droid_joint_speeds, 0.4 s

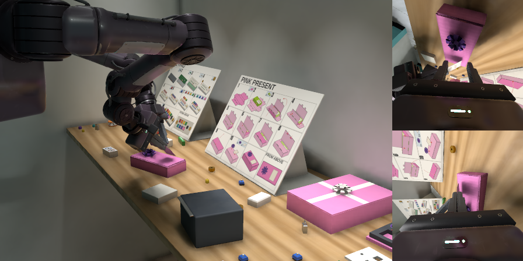R joints 85 20 -116 105 -56 -60 78, 532 -44 871, 75 -1 -66, -66 1 -75, 0. L joints 86 15 -114 55 -46 45 57, 571 8 866, -21 -59 -78, 97 -1 -26, 46. Torso joints 739. Base. Camera -338 -922 1265, 73 62 -27, 64 -76 -2

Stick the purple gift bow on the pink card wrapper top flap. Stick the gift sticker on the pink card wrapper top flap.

[0.02, 0.01, -0.04, 0.02, 0.08, 0.00, -0.04, 0.95, -0.01, 0.00, 0.01, -0.01, 0.01, 0.01, 0.00, 0.58, 0.000, 0.000, 0.000, 0.000]
